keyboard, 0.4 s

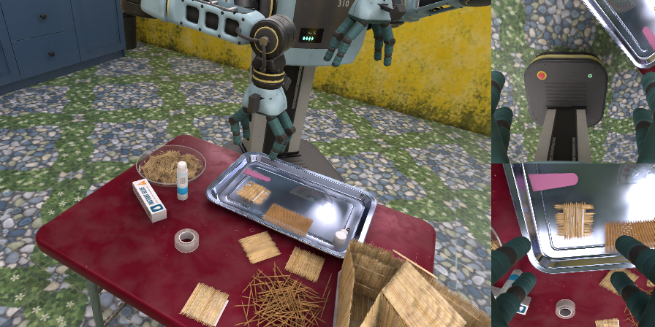R 64 375 630, 0 100 0, 84 0 -54, 70, tips 19 -43 129, 19 43 129, -19 43 129, -19 -43 129. L 274 219 775, 0 100 0, -95 0 -30, 112, tips 19 66 131, 19 -66 131, -19 -66 131, -19 66 131. Camera 514, 5 56 83, 100 -9 0

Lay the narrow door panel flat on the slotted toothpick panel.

esc
